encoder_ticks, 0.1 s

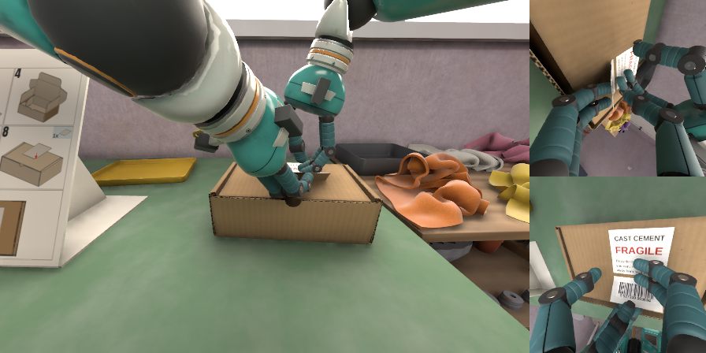R joints 95 48 -74 88 -82 71 -26, 524 -42 946, 4 31 -95, -8 -95 -31, 44, tips 0 -31 145, 12 29 145, -12 30 145. L joints 104 45 -99 126 -162 58 115, 474 -51 955, 66 -50 -56, 60 -10 80, 15, tips 0 17 145, 12 -16 146, -12 -16 147. Torso joints 463. Base. Head 0 22. Camera 198 0 1048, 93 0 -37, 0 -100 0
3132,2589,1209,3053,1119,2856,1756,44,0,-31,145,12,29,145,-12,30,145,3233,2564,919,3483,209,2703,3359,15,0,17,145,12,-16,146,-12,-16,147,463,0,0,2048,2048,2296

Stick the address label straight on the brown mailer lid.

3120,2584,1206,3046,1117,2842,1746,50,0,-31,145,12,38,148,-12,33,147,3244,2571,926,3492,223,2706,3355,15,0,17,145,12,-14,146,-12,-16,147,461,0,0,2048,2049,2296
